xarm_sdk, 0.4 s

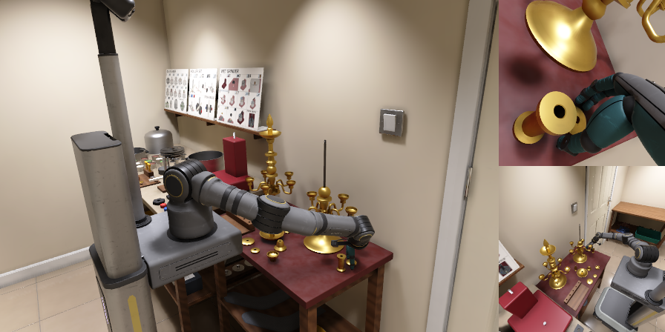R 550 -193 12, 0 0 -100, 70 71 0, 49, tips 13 9 105, 20 70 106, 5 71 105. Base. Camera -271 -860 704, 51 80 -31, 83 -55 -6
arm.set_servo_cartesian([549.6, -192.6, 12.1, -180.0, 0.2, 135.6])
arm.set_gripper_position(512)
arm.move_thumb(12.7, 9.1, 104.8)
arm.move_index(19.9, 70.0, 105.6)
arm.move_middle(5.1, 70.5, 105.1)
base.move(0.0, 0.0, 0.0)

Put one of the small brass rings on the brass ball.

arm.set_servo_cartesian([549.4, -193.0, 11.3, -179.9, 0.2, 135.6])
arm.set_gripper_position(405)
arm.move_thumb(12.7, 13.9, 104.8)
arm.move_index(19.9, 64.1, 105.6)
arm.move_middle(5.0, 63.4, 105.2)
